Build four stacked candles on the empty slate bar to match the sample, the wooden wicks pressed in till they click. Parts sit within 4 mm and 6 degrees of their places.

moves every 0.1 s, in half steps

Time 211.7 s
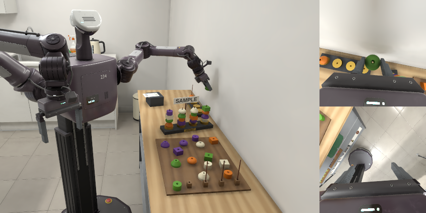C523 R424600421500600500438500422110e349525438 L586625632555582515526500403044e474565633

L467498605500484500500
L462502604502484499500
L457506604502486499500e469500506
L454510601500486500500e469506506
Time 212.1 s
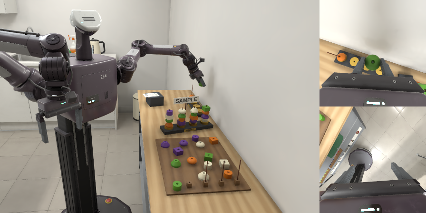C523 R424600421500600500438500422110e349525438 L578626656553582521537500407044e467563634

L449512597500484500500
L447514598500484500500
L448516595500486500500
L448514591502486499500
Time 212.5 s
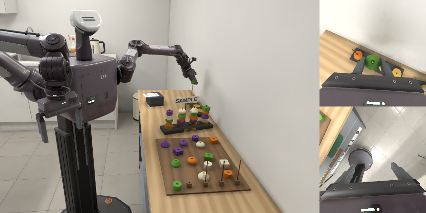C523 R424600421500600500438500422110e349525438 L568629678551582527547500412044e462563635

L452512582502486499500
L466508558500492500500
L481504531500496500500e499512503
L490502515e501508502
